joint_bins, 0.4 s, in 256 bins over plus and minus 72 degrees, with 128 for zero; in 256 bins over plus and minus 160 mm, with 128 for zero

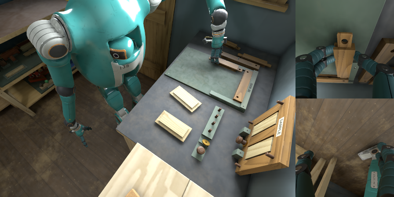R joints -9 7 41 29 -105 30 -72, -34 -403 358, 23 4 -97, -78 61 -16, 126, tips 0 -75 146, 12 74 147, -12 74 147. L joints 60 107 -72 122 74 -46 -38, 405 450 891, 35 5 -93, -16 99 0, 33, tips 0 24 145, 12 -26 146, -12 -26 147. Torso joints 470. Base. Camera 577 -313 1461, -40 39 -83, 71 70 -1

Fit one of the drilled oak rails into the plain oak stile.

128 128 128 128 128 128 128 255 128 128 128 128 128 128 128 128 128 127 125 128 125 127 129 128 38 128 128 128 128 128 128 128 128 128 128 128 128 128
